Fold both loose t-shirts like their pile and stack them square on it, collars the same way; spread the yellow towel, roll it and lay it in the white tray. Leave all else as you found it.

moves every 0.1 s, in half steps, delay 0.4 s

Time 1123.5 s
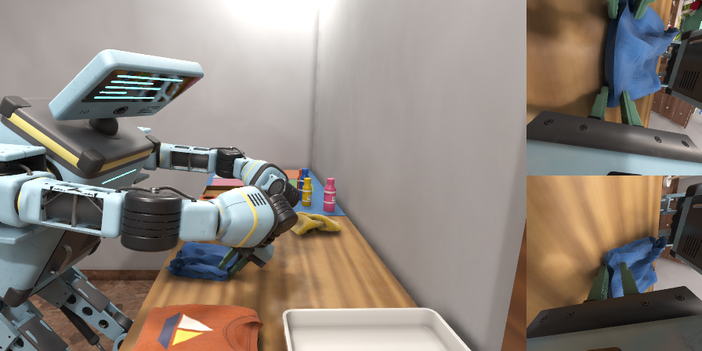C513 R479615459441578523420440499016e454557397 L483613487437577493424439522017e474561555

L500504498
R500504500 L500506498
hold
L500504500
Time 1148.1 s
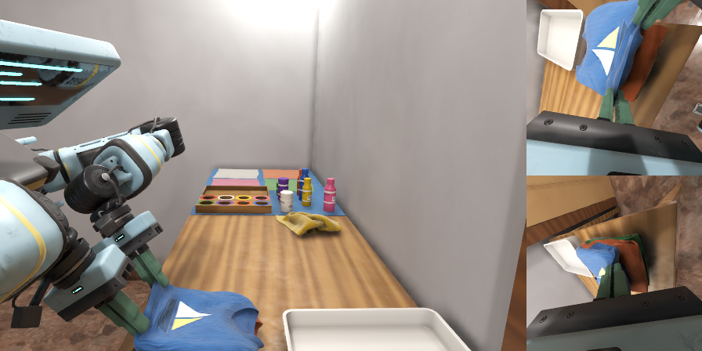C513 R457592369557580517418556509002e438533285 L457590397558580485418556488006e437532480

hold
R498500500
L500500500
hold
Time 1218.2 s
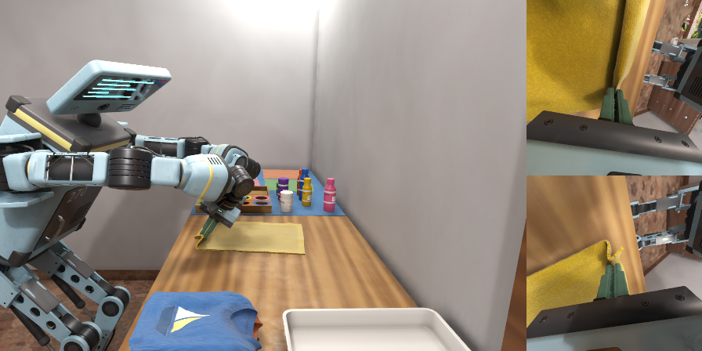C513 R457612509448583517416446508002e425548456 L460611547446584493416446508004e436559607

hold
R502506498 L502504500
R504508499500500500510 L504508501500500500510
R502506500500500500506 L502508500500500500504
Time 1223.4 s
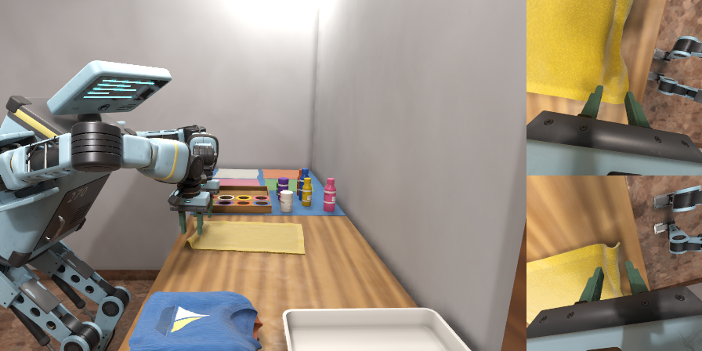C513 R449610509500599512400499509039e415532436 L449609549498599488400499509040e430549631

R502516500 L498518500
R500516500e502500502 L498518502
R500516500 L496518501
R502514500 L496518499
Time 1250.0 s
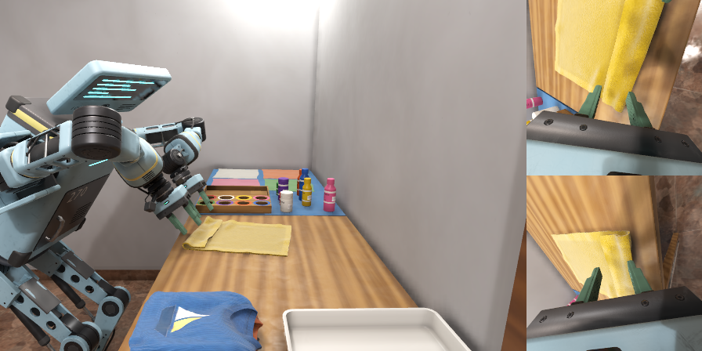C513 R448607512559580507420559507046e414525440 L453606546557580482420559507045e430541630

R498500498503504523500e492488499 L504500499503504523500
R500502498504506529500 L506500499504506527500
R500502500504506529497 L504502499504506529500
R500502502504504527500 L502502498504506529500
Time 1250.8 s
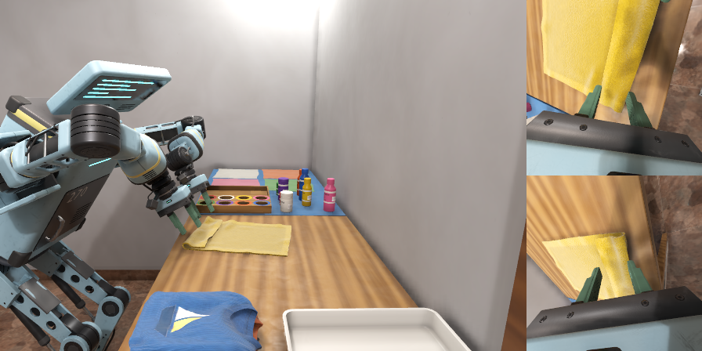C513 R448608511546588506412545512046e413524439 L453607546543588483412545512045e429539631

R500508500504500527500 L500510500504500525497
R500512500504500527500 L500512502504500525500e508506485
R500512500505500523500 L500510500502500525500
R500508500504500515500 L500506500502500514500
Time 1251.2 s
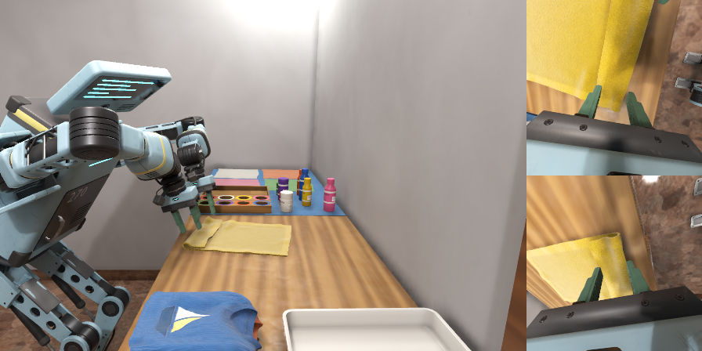C513 R448608511528596508405527515043e413525438 L453607546524596484405526514045e429539630

hold
hold
L500500500500500500500
hold
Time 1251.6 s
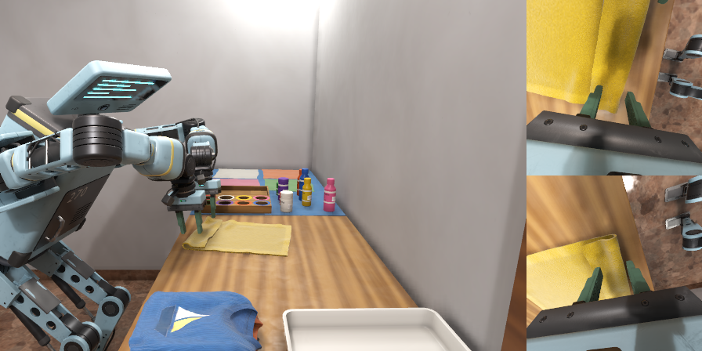C513 R448610512509599511401508515043e415529438 L453609546505599486401507515042e431541627

hold
hold
R500506500 L500508500
R500514500 L500516500
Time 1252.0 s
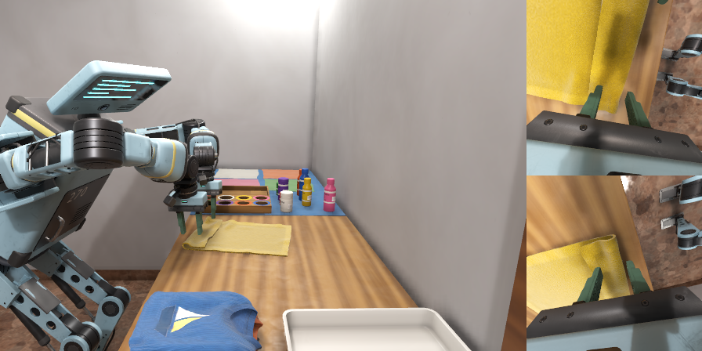C513 R448611511507599512401505515043e415530438 L453610546503599487401505515042e431542627

R500520500 L500520500
R502520498 L502518500
R502518498 L500518502
R500516500500500500493 L500516502500500500495
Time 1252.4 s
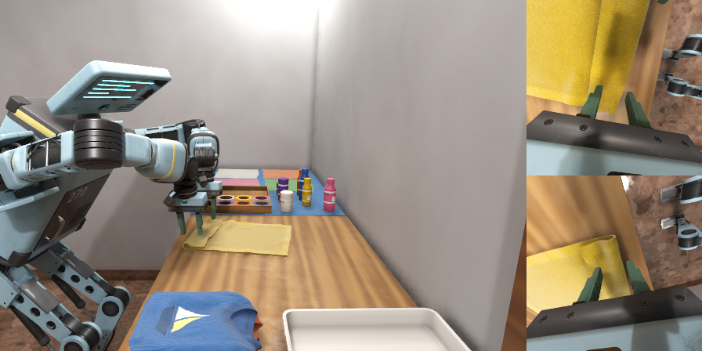C513 R448612511507599512401505515043e415531438 L453611546503599487401505515042e431542627

R498510502 L498510502
R496504501500500500489e501494506 L496504499500500500489
R494500501 L494500499
R494500501500500500492 L494500501500500500493
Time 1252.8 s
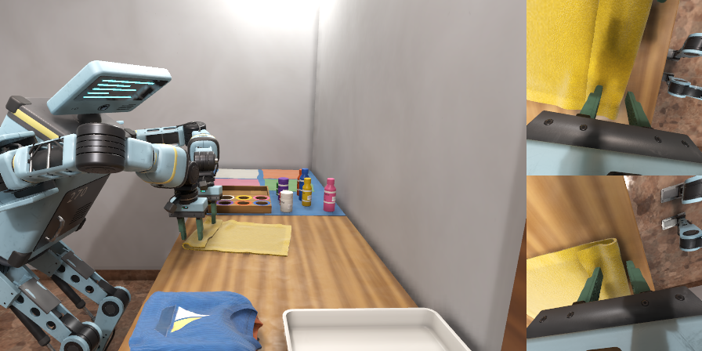C513 R448616511507599512401505515043e416533438 L453615546503599487401505515042e431544626

R496500499 L496500501
R496500499500500500495 L496500501500500500494
R496500501 L496500501
R496500501500500500494 L496502501500500500494
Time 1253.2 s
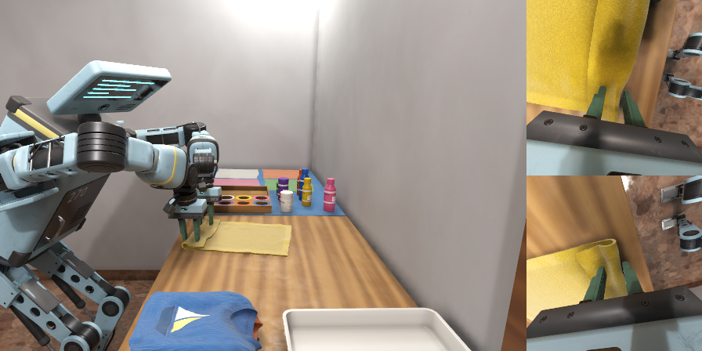C513 R447617512507599512401505515023e416532439 L453616546503599487401505515024e431545626

R494500501 L496502501
R494500501500500500496 L494502501500500500496
R496500501
R496502501 L494502501
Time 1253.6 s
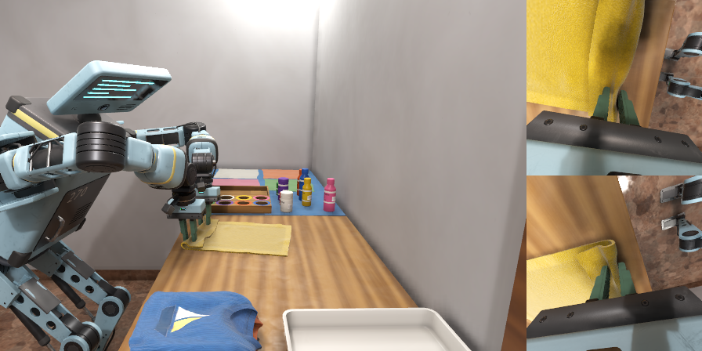C513 R446617512507599511401505515011e416532439 L452615546503599487401505515012e431545627

R496502501 L494502501
R494500499 L494502501
R496500499 L496504499
hold
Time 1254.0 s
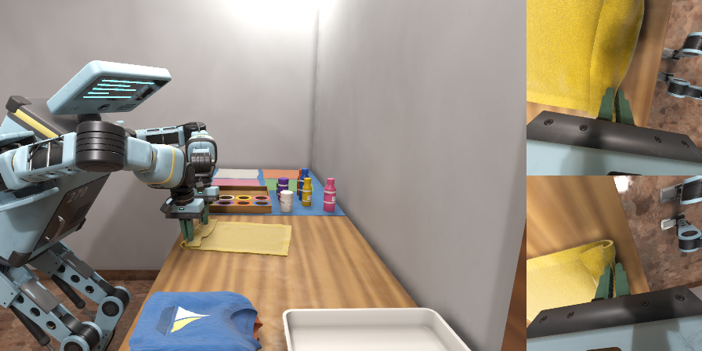C513 R445616512507599511401505515006e416532439 L451615546504599487401506515007e431545628

hold
hold
R502488500500500502500 L502490500501500504500
R506476499501500506500 L504480499501500506500
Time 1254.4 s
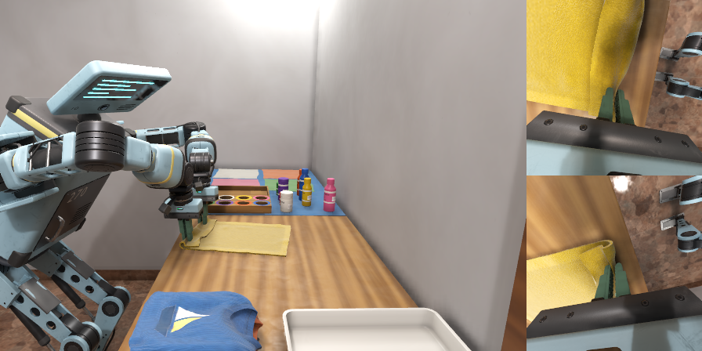C513 R444616512507599511401505515006e416532438 L450615546504599487401506515007e431545628

R508472499501500508500 L509474497501500506500e502486490
R509474497501500508500 L509472497501500508500e502484490
R510472500502500510500 L510472498502500510500
R512472498504500513500 L512472498502500514500
R514472498502500514500 L514472498502500514500
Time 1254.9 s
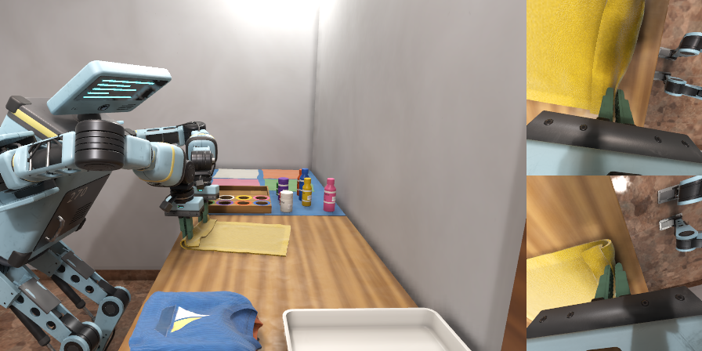C513 R445614512505599512401503515006e415531438 L450613546501599487401503515006e431544627

R516474498502500516500 L516474498502500514500
R518478499502500516500 L519480497504500515500
R521484495504500517500 L521486497504500517500
R525492494503500523500 L527492496503500523500
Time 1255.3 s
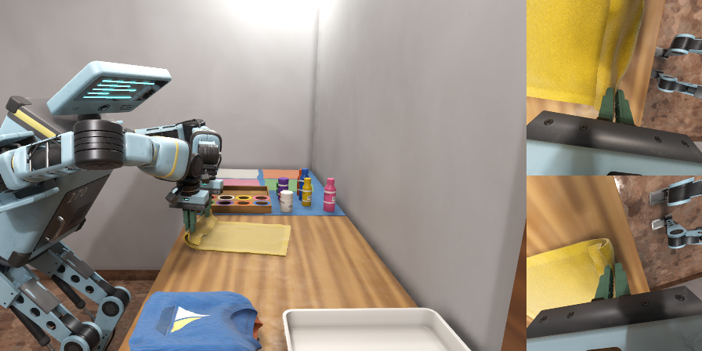C513 R447608511497599513401495515006e415531438 L453607546494599489401495515006e431542625

R529498496504500529500 L531496497504500529500
R533500497505500531500 L533500497505500533500
R531500495506500529500 L529502494505500531500
R525504496504500525500 L523506495504500525500
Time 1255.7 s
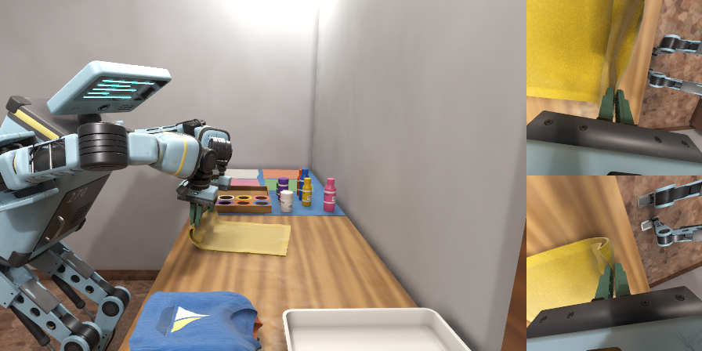C513 R452603511485598515403483515006e417533440 L457603545482598491403483515006e433542620

R516512498505500521500 L519512497503500521500
R512520500503500519500 L514520498503500519500
R512524498504500517500 L512524498504500517500
R512524498502500512500 L512524500502500510500
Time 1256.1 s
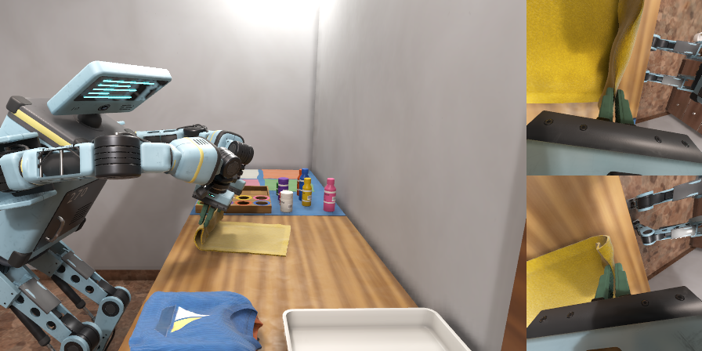C513 R458603510464592518409462514006e422540448 L463602544460591494409461514006e436547607

R512522498501500508500 L512522500501500506500
R510520498 L510522500501500504500
R509520497499500504500 L508520499501500504500
R504518499 L504518499
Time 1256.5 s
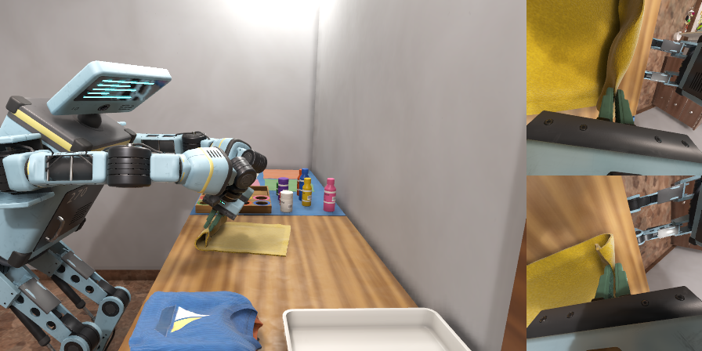C513 R461607509451585520415448513006e425547456 L467606544447585496416448513006e436553595

R500516500 L500516500
R498514502 L498514502
R496512501 L496512501
L496508499
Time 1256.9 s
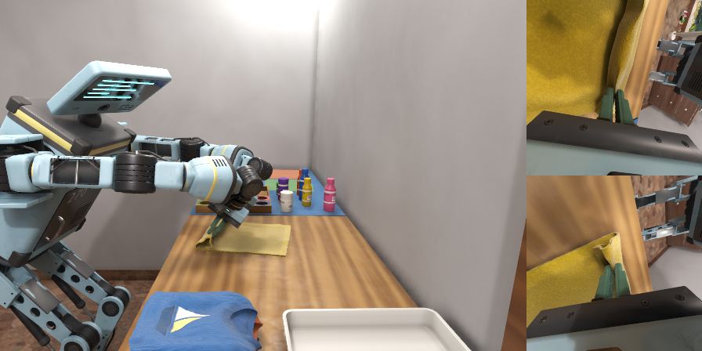C513 R464611509447582521418444513006e426552461 L469610543443582496418444513006e435557587

R498502500
hold
hold
R496492499500500498500e499484494 L496490501500500498500e504484515
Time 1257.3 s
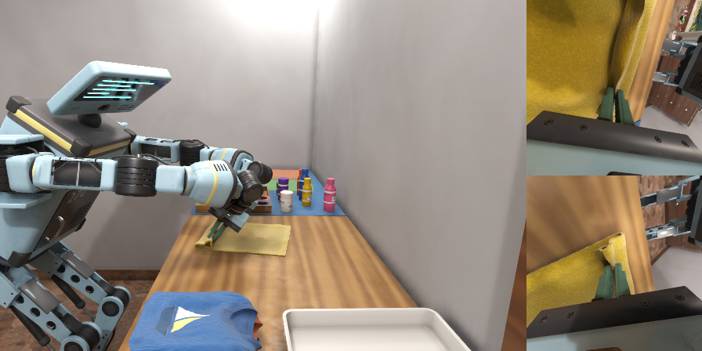C513 R463614509447582521418444513006e426554461 L469613544443582496418444513006e435559587

R492482501501500496500 L492482501501500496500
R490474502499500496500 L490476502499498496500
R486476502499500496500 L488476502499500496500
R483472504499500494500 L485472504499500494500
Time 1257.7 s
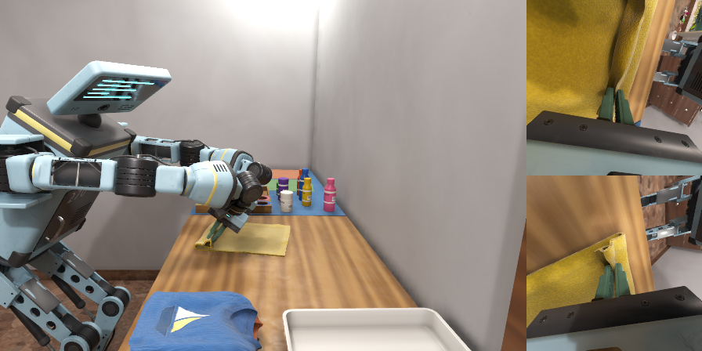C513 R463615509447582520418444513006e426554461 L468614543443582496418444513006e435559587

R479472503499500492500 L480470501499500492500
R481474503499500492500 L481472503497500491500
R486480502499500492500 L486480502497500491500
R492490501 L492490501
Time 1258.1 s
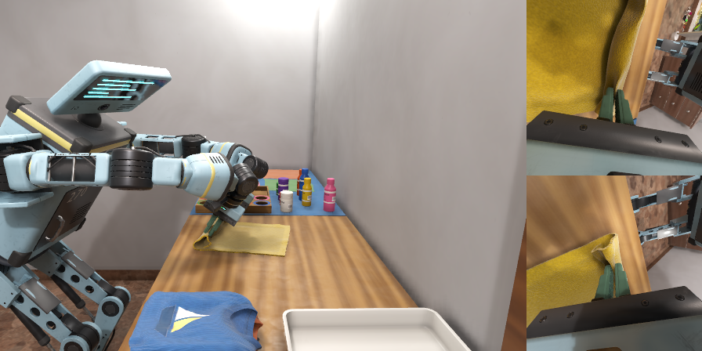C513 R460609509450584520416447513006e425548457 L466609544446584496416447513006e436554594

R498500500500500502500 L496502499500500502500
R502510500501500506500 L500510500501500506500
R502516500 L500516500501500506500
R500512500 L500512500
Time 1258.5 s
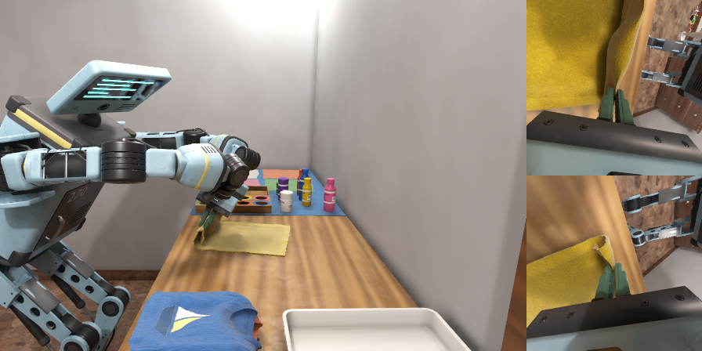C513 R457604510456587519413453514006e423543451 L462603544452588495413453514006e436550604

R498504500500500502500
hold
hold
R508502499 L508502499
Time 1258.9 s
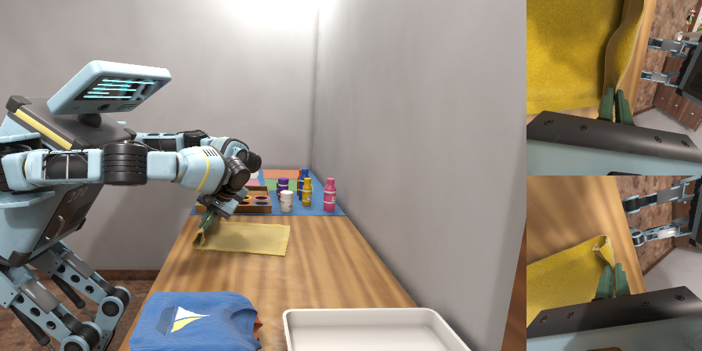C513 R457606510453586520414450513006e423544451 L462606544449586495414450513006e436551603

R516504498 L516504498
R521506497 L521506497
R521506497 L523506497
R521508497500500498500 L521508495500500498500
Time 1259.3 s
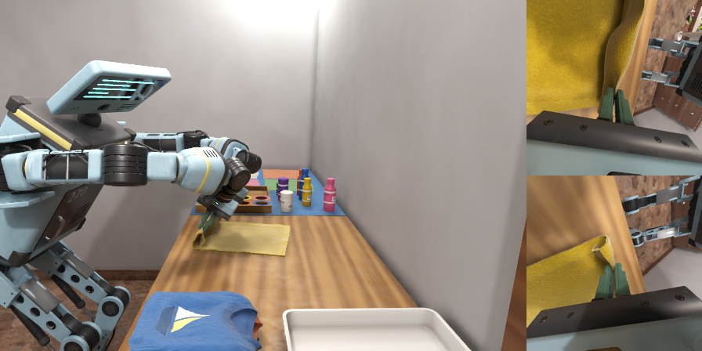C513 R457607510453586520415450514006e423545452 L462606544449586495414450513006e436552603

R521510497499500496500 L521512497501500496500
R521512495499500494500 L521514497501500494500
R521514497499500494500 L519514497499500494500
R518516499 L517514496499500496500
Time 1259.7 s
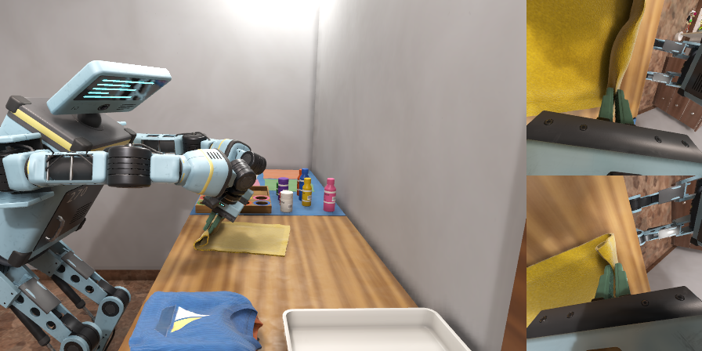C513 R461608509453586520415450514006e424546455 L467607544449586495414450513006e436553598

R516514498499500496500 L516514498499500496500
R515514496499500494500 L514514498499500494500
R512514498 L512514498
R506510499500500498500 L506510499
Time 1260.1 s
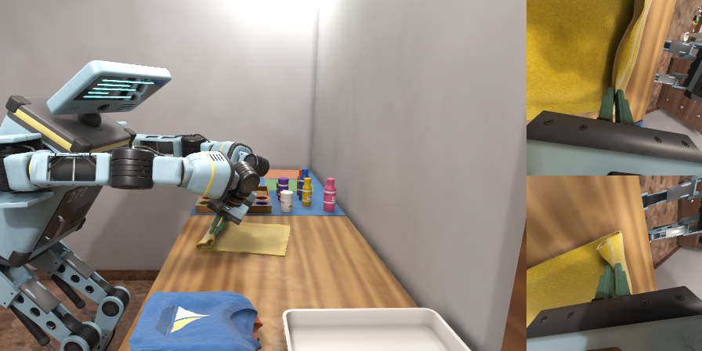C513 R466611509456588519413453514006e425548458 L471610543452588495413453514006e436554593

L502504500500500498500
hold
hold
hold
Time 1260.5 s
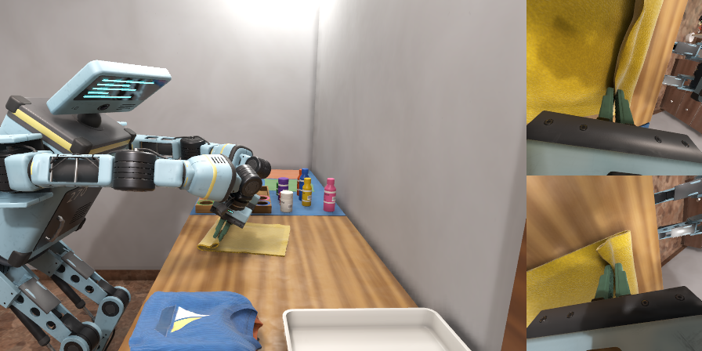C513 R468614508458589519411456514006e426550460 L474613543455589494411456514006e436556590

R496502501500500502500 L498502500501500504500
R492504501501500504500 L494504501501500506500
R490504502501500506500 L490504500501500506500
R490502502501500508500 L490502502501500506500
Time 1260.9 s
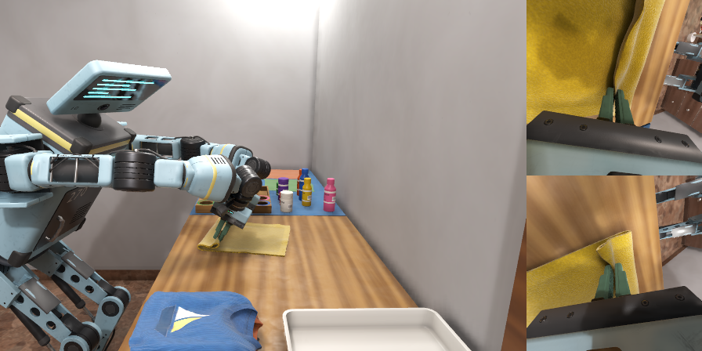C513 R468614508459589519411456514006e426550460 L474613543456589495411457514006e436556591

R490502502501500508500 L490502502501500508500
R490502502503500509500 L490502500500500510500
R488502502502500510500 L488502500500500510500
R488502502501500508500 L488502502503500509500e497498493
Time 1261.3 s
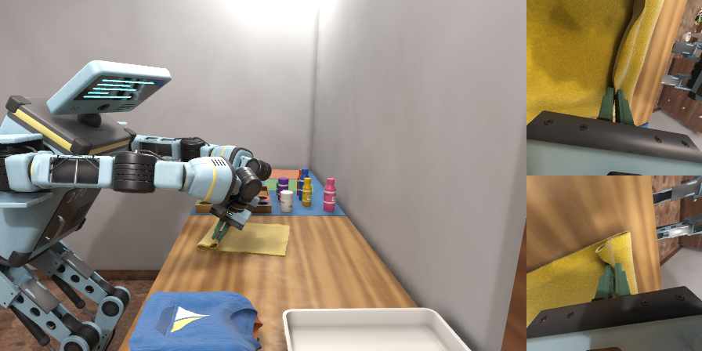C513 R467614508456588519413453514006e426551460 L472613543452588495413453513006e435557589

R492500501501500504500 L491500503
hold
R500500500500500502500
R500500500
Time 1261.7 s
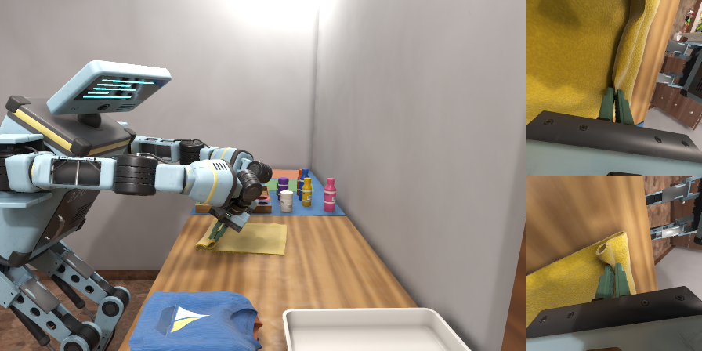C513 R464615509450584520416447513006e426552461 L470614543446584496416447513006e435559587

hold
L500500500500500502500
R500494500 L498494500
R498488500501500504500 L496488499499500504500
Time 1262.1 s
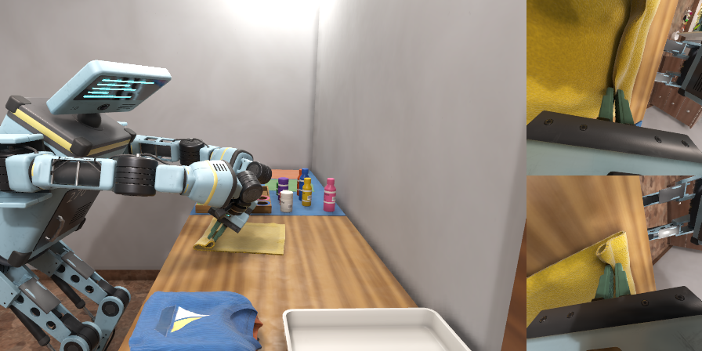C513 R464615509448583520417445513006e426553461 L469614543445583496417446513006e435558587

R496490501501500506500 L496490501501500506500
R496498501501500506500 L494496501501500506500
R496500501501500506500 L488500500501500506500
R494500501501500506500 L485502504501500506500
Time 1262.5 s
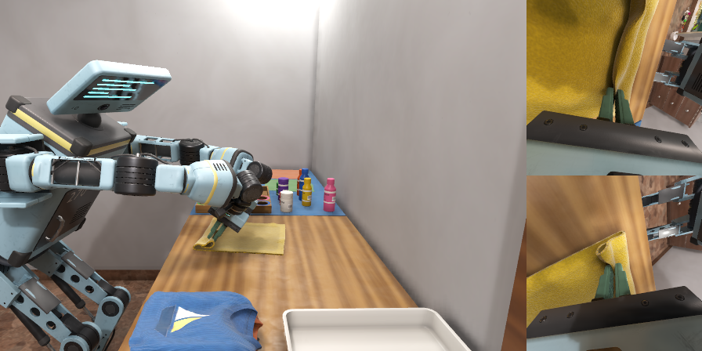C513 R464614509448583520418445513006e426553461 L469613543444583496418445513006e435558587

R491502503501500506500 L481502503501500506500
R491502503501500506500 L479502503501500506500
R494502501 L486500502
hold
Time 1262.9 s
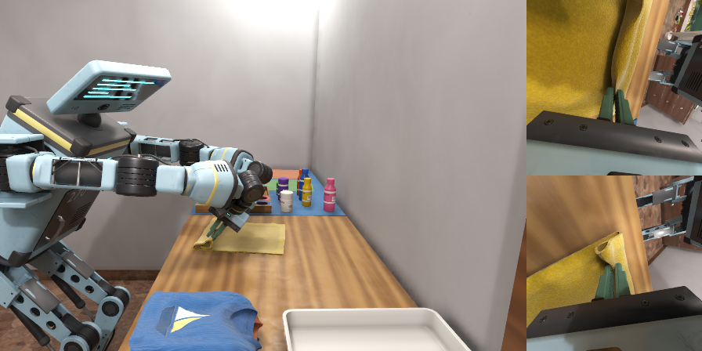C513 R463613509444580521420441513006e426553462 L467612544440580497420441512006e435558586

hold
hold
hold
R506498501499496496500 L508500501499496496500
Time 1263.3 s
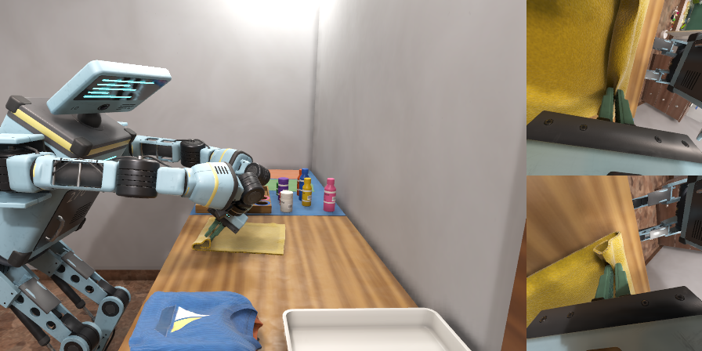C513 R461613509442578522422438512006e426555463 L464612544438578497422438512006e435559590

R514496502499494492500 L516498502500494490500
R516496502498494488500 L518496503500494488500
R516498502498494488500 L516498500498494490500
R516502500500496490500 L516502500498496490500
R514504500500498490500 L516506500500498490500
